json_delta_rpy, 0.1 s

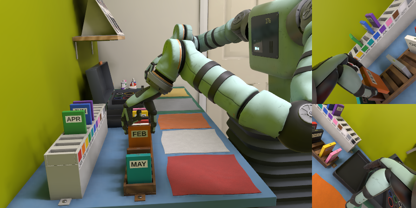R 415 -215 179, 0 0 -100, 100 0 0, 81, tips 13 -10 103, 18 89 104, 3 90 105. L 497 225 126, 1 0 -100, -100 0 -1, 34, tips 13 -7 104, 13 -69 105, 5 -38 52. Base. Camera 480 829 345, -4 -97 -25, -100 5 -3

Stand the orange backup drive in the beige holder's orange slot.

{"left": {"position": {"x": 0.8, "y": -0.2, "z": 17.6}, "grip": 0.24}}
